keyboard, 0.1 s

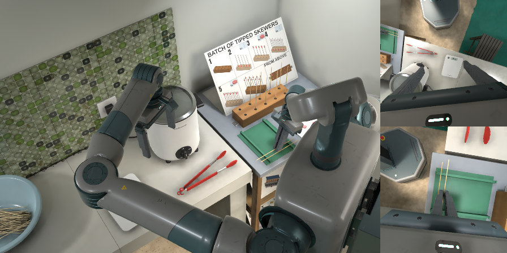R 246 1496 1234, -22 97 -14, -54 0 84, 7. L -182 1107 971, 0 100 0, -53 0 -85, 128. Base. Camera 1518, -6 74 68, 100 8 0

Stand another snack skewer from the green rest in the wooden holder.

R> x7
